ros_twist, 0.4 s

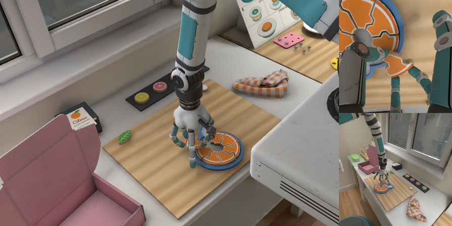R 511 20 67, 0 1 -100, 90 43 0, 51, tips 0 -33 146, 92 -30 144, 20 27 146, -20 27 146, -95 -31 142. Base. Camera -91 586 926, 58 -47 -66, -69 -72 -10

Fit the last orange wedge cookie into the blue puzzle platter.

twist: {linear: {x: -0.017, y: -0.103, z: -0.021}, angular: {x: 0.00, y: 0.00, z: -0.60}}
gripper: {position: 0.036}
thumb: {thumb_x: 0.000, thumb_y: 0.000, thumb_z: 0.000}
index: {index_x: 0.000, index_y: 0.000, index_z: 0.000}
middle: {middle_x: 0.000, middle_y: 0.000, middle_z: 0.000}
ring: {ring_x: 0.000, ring_y: 0.000, ring_z: 0.000}
little: {little_x: 0.011, little_y: 0.003, little_z: 0.005}
cmd_vel: {linear: {x: 0.000, y: 0.000}, angular: {z: 0.000}}
